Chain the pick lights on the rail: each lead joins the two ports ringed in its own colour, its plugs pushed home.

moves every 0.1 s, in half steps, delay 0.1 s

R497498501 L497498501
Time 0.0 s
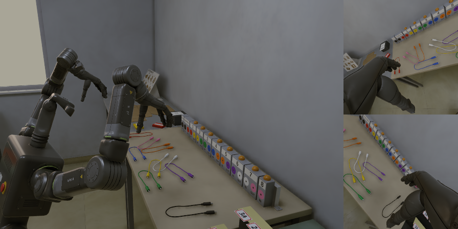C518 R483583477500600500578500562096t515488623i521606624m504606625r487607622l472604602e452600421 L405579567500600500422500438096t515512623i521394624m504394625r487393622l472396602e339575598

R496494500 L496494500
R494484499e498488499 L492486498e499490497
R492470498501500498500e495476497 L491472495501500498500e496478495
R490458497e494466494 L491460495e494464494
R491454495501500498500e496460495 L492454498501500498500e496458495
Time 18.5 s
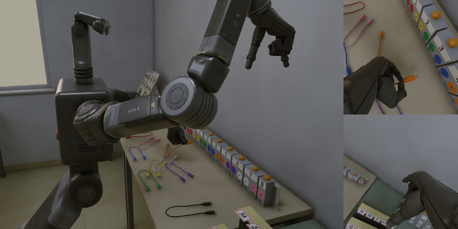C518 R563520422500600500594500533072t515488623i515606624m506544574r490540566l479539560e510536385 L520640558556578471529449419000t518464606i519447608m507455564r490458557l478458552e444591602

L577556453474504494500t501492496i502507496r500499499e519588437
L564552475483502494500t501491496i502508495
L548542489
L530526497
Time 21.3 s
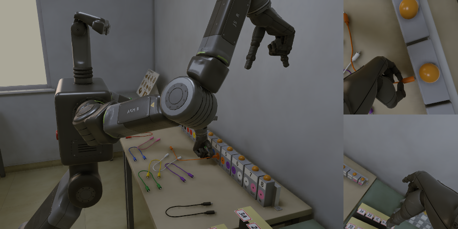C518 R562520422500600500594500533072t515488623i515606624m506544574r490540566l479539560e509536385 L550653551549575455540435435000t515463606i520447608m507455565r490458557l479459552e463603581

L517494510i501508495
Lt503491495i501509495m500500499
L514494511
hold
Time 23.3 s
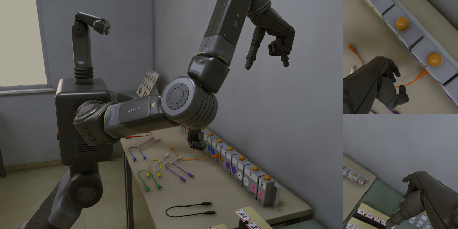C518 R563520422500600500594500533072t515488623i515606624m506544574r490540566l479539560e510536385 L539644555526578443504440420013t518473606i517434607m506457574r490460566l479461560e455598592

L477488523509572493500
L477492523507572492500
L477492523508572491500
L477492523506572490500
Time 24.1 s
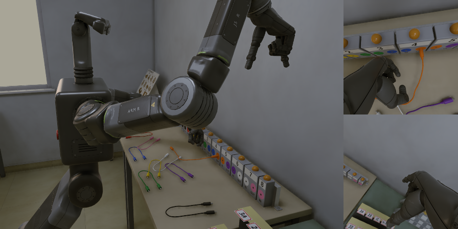C518 R563520422500600500594500533072t515488623i515606624m506544574r490540566l479539560e509536385 L529642564480583448429451449013t518473606i517434607m506457574r490460566l479461560e446592601

L478498522500572488500
L478498522497572489500
L479498523496572488500
L479498523496572488500
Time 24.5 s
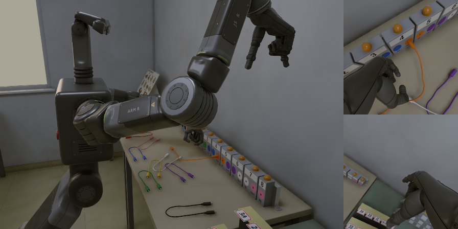C518 R563520422500600500594500533072t515488623i515606624m506544574r490540566l479539560e509536385 L525642568465585462410458489013t518473606i517434607m506457574r490460566l479461560e443591603

L478500522495572490500
L478500522493572491500
L478502522492572490500
L478502522492574490500
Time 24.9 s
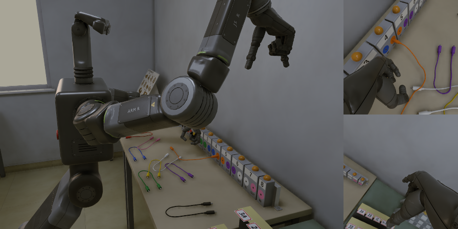C518 R563520422500600500594500533072t515488623i515606624m506544574r490540566l479539560e509536385 L521642573456587478413464533013t518473606i517434607m506457574r490460566l479461560e444591602

L478504522491572492500
L480502521490572494500
L479504523489572496500
L480504521488572497500e542488476
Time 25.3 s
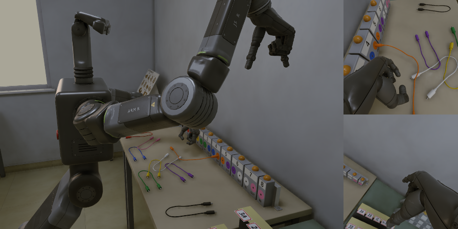C518 R563520422500600500594500533072t515488623i515606624m506544574r490540566l479539560e509536385 L517643578454589494437472572013t518473606i517434607m506457574r490460566l479461560e449592599

L478506522489572498500
L479504523488574500500
L478506522490574501500
L480508521489572503500
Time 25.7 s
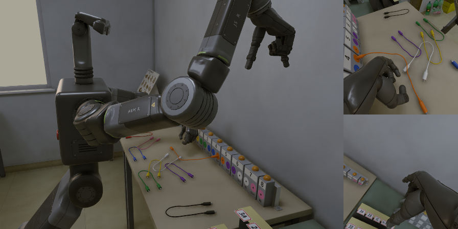C518 R563520422500600500594500533072t515488623i515606624m506544574r490540566l479539560e509537385 L513644583456589509478479595013t518473606i517434607m506457574r490460566l479461560e457590594

L479510520491572504500
L481510519490572505500
L481510519490572505500e532482475
L481512519490572508500e528474480
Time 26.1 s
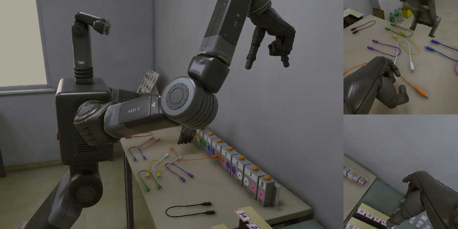C518 R563520422500600500594500533072t515488623i515606624m506544574r490540566l479539560e509536385 L510646587462589523526486596013t518473606i517434607m506457574r490460566l479461560e464589588

L481512519493570508500e522470487
L481516516494570510500e519476488
L484516516495570509500e514476492
L483520513497566510500e510482495
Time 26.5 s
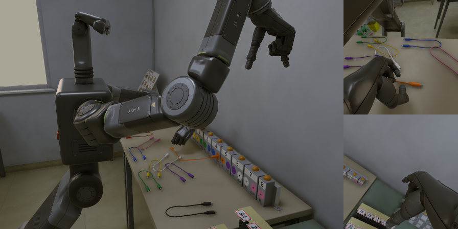C518 R563520422500600500594500533072t515488623i515606624m506544574r490540566l479539560e509536385 L507649591471589535567493574013t518473606i517434607m506457574r490460566l479461560e468584586

L487518511498556508500e507484497
L489522507498540508500e506492494
L493522508498524503500e506498494
L495516504499512502500
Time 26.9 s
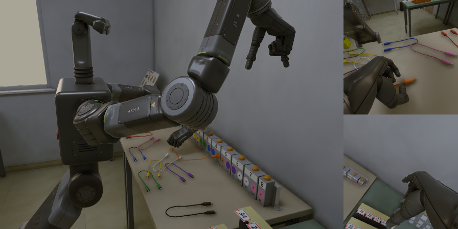C518 R563520422500600500594500533072t515488623i515606624m506544574r490540566l479539560e509536385 L505653593481588542590499543013t518473606i517434607m506457574r490460566l479461560e470581585

hold
hold
hold
hold
hold
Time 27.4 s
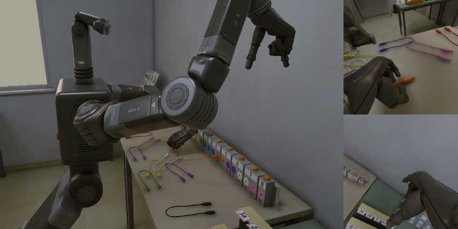C518 R563520422500600500594500533072t515488623i515606624m506544574r490540566l479539560e509536385 L505655594482588543593500538013t518473606i517434607m506457574r490460566l479461560e470581584

L496498502
hold
L496500502
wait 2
L497498501
L496500500t500498500i500502500
L491510499t500499500i500501500
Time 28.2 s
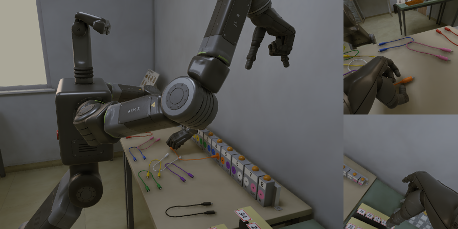C518 R563520422500600500594500533072t515488623i515606624m506544574r490540566l479539560e509536385 L505656594482588543592500538013t518473606i517434607m506457574r490460566l479461560e470581585

L485524498500498500500t500497499i501503499m500500499r500500499l500500499
L482534499t500497500i500503500m500500501r499500500l501500500
L487534499t500498499i500502499m501500500
L493526500t500500501i500501501m500500501r500500501
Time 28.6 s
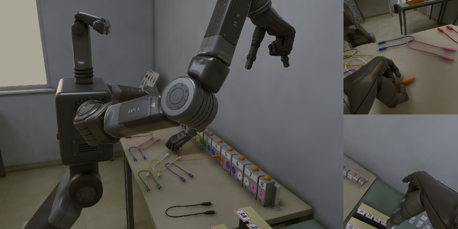C518 R563520422500600500594500533072t515488623i515606624m506544574r490540566l479539560e509536385 L503660594481588543592501539008t518470606i518436607m506457574r490460566l479461559e469584585

L496518500t500500499i500501500
L497508501t500497499i500504499m500500498r500500498l500500498
Lt500499500i500501500m500499500r500500499l500501500
Lt500497500i500503499m500500499r500500499l500500499
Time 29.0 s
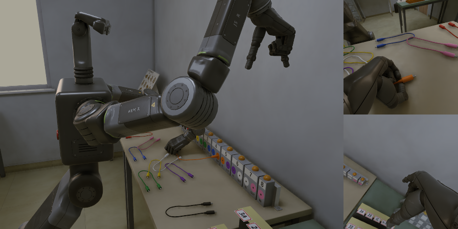C518 R563520422500600500594500533072t515488623i515606624m506544574r490540566l479539560e509536385 L502664594481588543592500539006t518468605i518438607m506457574r490460566l479461559e469586584

Lt500495498i501505498m500500497r500500497l500500498
Lt500496499l501500497
L497500501t500495499i501505499m500500497r500500497l501499497
Lm500500497r500500497
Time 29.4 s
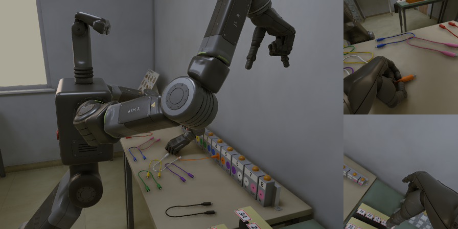C518 R563520422500600500594500533072t515488623i515606624m506544574r490540566l479539560e509536385 L502664594482588543592500539000t518464604i519443605m506457570r490460563l479461557e469586584

Lt500499501i500501501m500500497l500500498
Lm500500497r500500497l500500498
L498492499t500499500m500500497r500499498
L500478493t500498500i500502500m500499498l500499498
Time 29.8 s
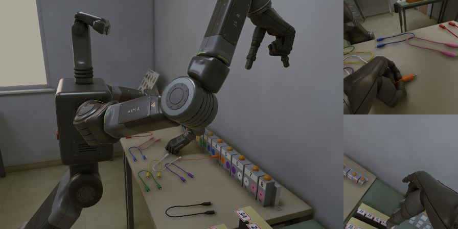C518 R563520422500600500594500533072t515488623i515606624m506544574r490540566l479539560e509536385 L502664593482588543592500539000t518462605i519444606m506457567r490460560l479460554e469586584

L499464483501492498500
L498458476501474498500r500499499
L498462468500454500500t500498499e498486503
L498468464498438499500i501503499
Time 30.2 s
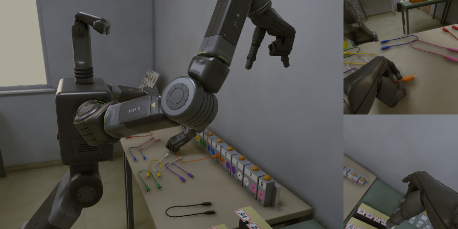C518 R563520422500600500594500533072t515488623i515606624m506544574r490540566l479539560e509536385 L502658590479588542589499545000t518462605i519444607m506456565r490459558l478459552e469583586

L499470462498430499500
L499474462501426498500i500503499
L499478462501426498500t500497499i500503498
L499482462501426498500i500502499r499499499l500499500e468498534
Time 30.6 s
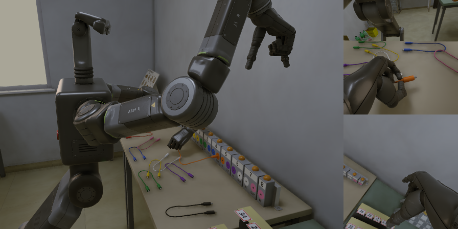C518 R563520422500600500594500533072t515488623i515606624m506544574r490540566l479539560e509536385 L502653583464589529561499579000t518462605i519445608m506456565r490458558l479459552e467583588

L501484463499426497500t500496499i501503499e460494539
L503486464499426497500t500495498i501504498m500499499e453494544
L504486463499424497500i501505497l500500499
L504490463500426500500t501494497i501507497m500500498r500499499
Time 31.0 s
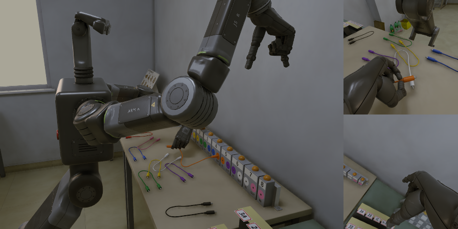C518 R563520422500600500594500533072t515488623i515606624m506544574r490540566l479539560e509536385 L502650574455589509516498599000t518462606i519444608m506455565r490458557l478458552e459582595

L505488464500424500500t501493496i501507496m500500499
L507490465501424498500t501492496i501508496e432492543
L508492467501424498500e431488541
L511492467501426498500
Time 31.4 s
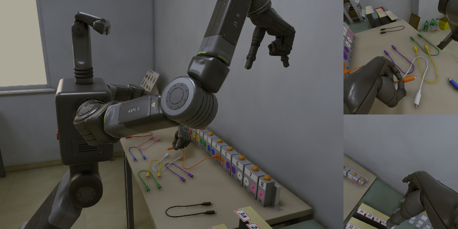C518 R563520422500600500594500533072t515488623i515606624m506544574r490540566l479539560e509536385 L504648566457589487467497594000t518462606i519445608m506455563r490457556l478459551e447582604

L511494467501426498500
L513494466501426498500
L512496468503426499500
L516496470503424499500t501493497i502507496e465470516
